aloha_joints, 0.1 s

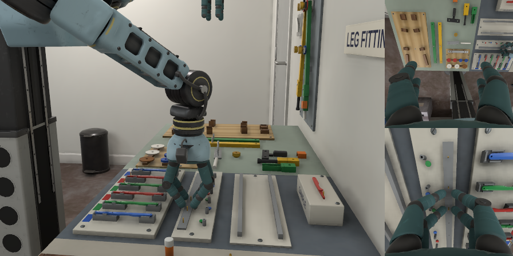R joints 72 58 -109 99 73 -59 -132, 418 -284 16, -1 0 -100, -100 1 1, 8, tips 19 -12 131, 19 12 131, -19 12 131, -19 -12 131. L joints 115 39 -92 102 -68 99 -25, 434 125 395, 0 0 -100, 0 -100 0, 112, tips 19 66 131, 19 -66 131, -19 -66 131, -19 66 131. Torso joints 787. Base. Camera 515 -957 316, -13 97 -23, 99 13 -1
[2.000, 0.676, -1.609, 1.788, -1.193, 1.722, -0.436, 1.00, 0.019, 0.066, 0.131, 0.019, -0.066, 0.131, -0.019, -0.066, 0.131, -0.019, 0.066, 0.131, 1.250, 1.013, -1.899, 1.734, 1.271, -1.022, -2.299, 0.07, 0.019, -0.012, 0.131, 0.019, 0.012, 0.131, -0.019, 0.012, 0.131, -0.019, -0.012, 0.131, 0.787, 0.000, 0.000, 0.000]

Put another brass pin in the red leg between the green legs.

[2.000, 0.676, -1.609, 1.788, -1.193, 1.722, -0.436, 1.00, 0.019, 0.066, 0.131, 0.019, -0.066, 0.131, -0.019, -0.066, 0.131, -0.019, 0.066, 0.131, 1.250, 1.013, -1.899, 1.734, 1.271, -1.022, -2.299, 0.03, 0.019, -0.008, 0.131, 0.019, 0.008, 0.131, -0.019, 0.007, 0.131, -0.019, -0.007, 0.131, 0.787, 0.000, 0.000, 0.000]
